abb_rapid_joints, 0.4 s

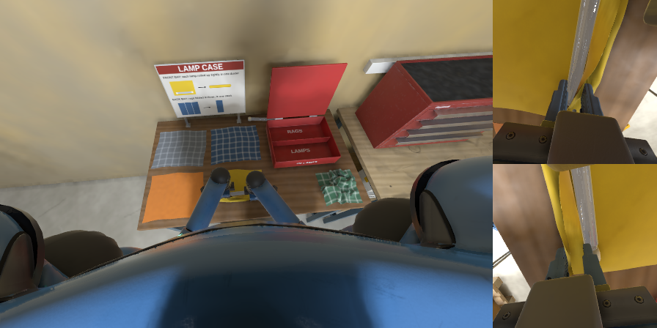R joints -31 -11 108 -1 -96 -59, 329 -66 34, 2 0 -100, 100 0 2, 25. L joints -28 -7 106 0 -98 -62, 352 68 39, 0 0 -100, -100 0 0, 22. Torso joints 773. Base. Head -6 63. Camera 92 -7 859, 45 -5 -89, -10 -99 0
T_ROB_R: MoveAbsJ [-31.4,-10.9,108.2,-0.6,-96.5,-58.6], vmax, fine, tool0;
T_ROB_R: g_MoveTo 24.7;
T_ROB_L: MoveAbsJ [-28.3,-7.4,105.8,0.2,-98.3,-61.7], vmax, fine, tool0;
T_ROB_L: g_MoveTo 22.4;
Set_torso [773.2];
Set_base [0.0,0.0,0.0];
Set_head [-5.8,62.9];

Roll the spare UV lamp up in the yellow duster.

T_ROB_R: MoveAbsJ [-30.9,-10.6,107.9,-0.1,-96.8,-59.1], vmax, fine, tool0;
T_ROB_R: g_MoveTo 27.8;
T_ROB_L: MoveAbsJ [-28.2,-7.5,106.0,0.2,-98.5,-61.7], vmax, fine, tool0;
T_ROB_L: g_MoveTo 16.4;
Set_base [0.2,0.0,0.0];
